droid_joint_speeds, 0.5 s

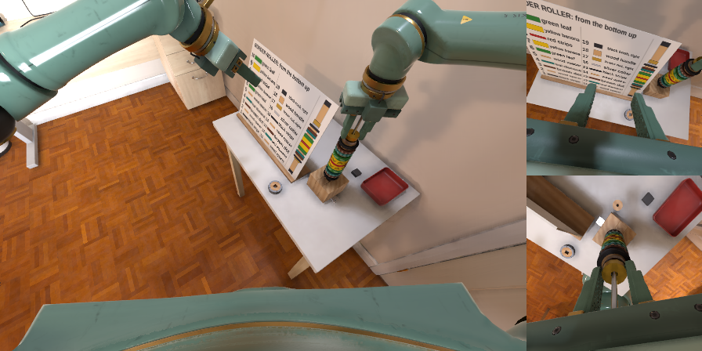R joints 111 48 -108 106 -113 96 37, 479 -236 973, 0 0 -100, -16 -99 0, 31. L joints 91 29 -73 94 101 -75 -152, 580 12 1069, 35 -55 -76, -84 -54 0, 48. Torso joints 308. Base. Camera 147 -3 1329, 53 -2 -85, -5 -100 0

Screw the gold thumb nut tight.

[-0.15, 0.03, 0.19, 0.00, -0.13, 0.13, 2.00, 1.00, 0.00, 0.00, 0.00, 0.00, 0.00, 0.00, 0.00, 0.56, 0.000, 0.000, 0.000, 0.000]
